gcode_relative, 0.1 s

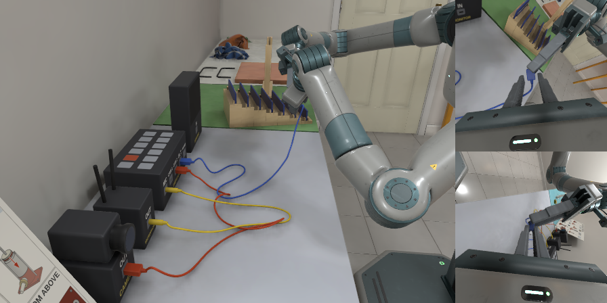R 565 -29 181, 0 85 -53, 38 49 78, 11. L 549 1 176, 3 -77 -64, -58 -54 62, 36. Base. Camera 617 1048 533, 12 -89 -44, -99 -13 0

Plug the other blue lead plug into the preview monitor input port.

T1 G91 G1 X0.0 Y0.0 Z0.0 A0.0 B0.0 C0.0 S0.0
T2 G91 G1 X0.0 Y0.0 Z0.0 A-0.2 B0.0 C0.0 S35.7
